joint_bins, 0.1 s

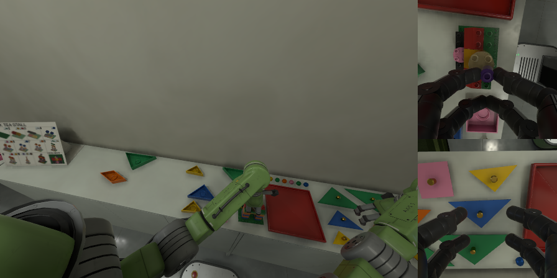R joints 50 16 57 33 130 135 -11, 416 -600 175, 1 0 -100, -1 100 0, 43, tips 19 -30 147, 18 29 146, -18 29 146, -18 -29 146. L joints -43 -16 80 45 52 -128 96, 391 -129 163, 1 -15 -99, -100 -9 0, 9, tips 19 12 145, 18 -13 146, -18 -6 145, -18 4 145. Torso joints 826. Base. Camera 112 12 817, 71 13 -70, 18 -98 0

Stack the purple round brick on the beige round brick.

128 128 128 128 128 128 128 88 128 128 128 128 128 128 128 128 128 128 128 128 128 128 128 128 128 128 128 17 129 129 128 128 126 128 128 126 128 128 130 128 128 128 128 128
